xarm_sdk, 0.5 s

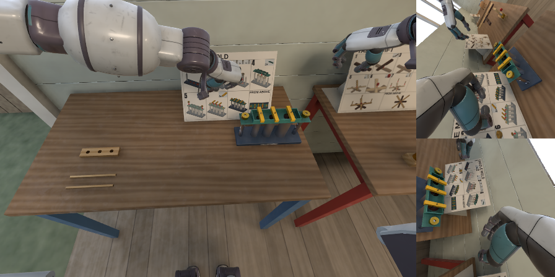R 645 -517 323, 33 -34 -88, 71 71 -1, 35, tips 21 30 153, 33 86 154, 9 86 154. L 645 -80 243, 46 12 -88, -26 97 0, 9, tips 24 -38 134, 26 -79 135, 9 -54 93. Base. Head -3 55. Camera 106 -4 693, 57 -3 -82, -5 -100 0
right.set_servo_cartesian([645.1, -517.4, 323.1, -179.6, 28.1, 135.1])
right.set_gripper_position(252)
right.move_thumb(21.1, 30.2, 153.1)
right.move_index(33.3, 85.7, 154.4)
right.move_middle(9.1, 86.0, 154.5)
left.set_servo_cartesian([644.9, -79.9, 243.3, 179.7, 28.3, -165.3])
left.set_gripper_position(63)
left.move_thumb(24.1, -37.5, 133.5)
left.move_index(26.1, -79.1, 135.1)
left.move_middle(8.7, -54.3, 92.9)
base.move(0.0, 0.0, 0.0)
head.move(-3.1, 55.1)

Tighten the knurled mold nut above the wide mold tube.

finish()
